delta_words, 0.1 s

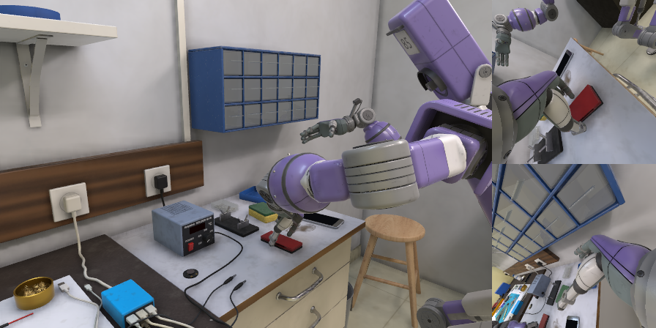R 262 195 1216, -60 29 -75, -75 11 65, 96, tips 15 -12 123, 21 106 124, 4 106 125, -13 107 122. L 95 413 827, -28 92 27, -70 0 -71, 40, tips 15 -8 125, 15 -84 126, 6 -43 73, -10 -40 65. Camera 1180, 0 24 97, 100 1 0

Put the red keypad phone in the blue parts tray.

R right 0 L down 5 close 1t500501500i500498500m500500501r500500501
